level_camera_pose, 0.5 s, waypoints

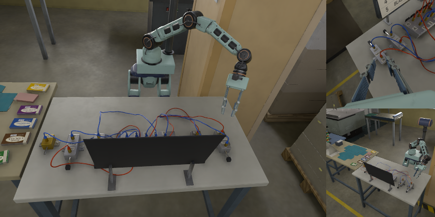R 395 722 790, -17 81 -56, -95 1 31, 37. Base. Camera 1809, 6 68 73, 100 -9 0
R599681448483581444405501531037 B500500500

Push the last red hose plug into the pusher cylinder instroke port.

R595656456484581443404500528040
